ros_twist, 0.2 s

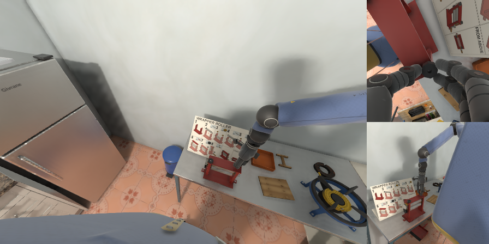R 571 -144 209, -1 0 -100, 88 -47 0, 22, tips 0 -22 177, 15 23 178, -15 22 178. Camera 133 26 878, 66 28 -70, 38 -92 0

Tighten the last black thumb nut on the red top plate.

twist: {linear: {x: -0.001, y: 0.002, z: -0.001}, angular: {x: 0.00, y: 0.01, z: -0.68}}
gripper: {position: 0.004}
thumb: {thumb_x: 0.000, thumb_y: 0.098, thumb_z: -0.049}
index: {index_x: 0.000, index_y: -0.078, index_z: -0.029}
middle: {middle_x: 0.000, middle_y: -0.074, middle_z: -0.032}
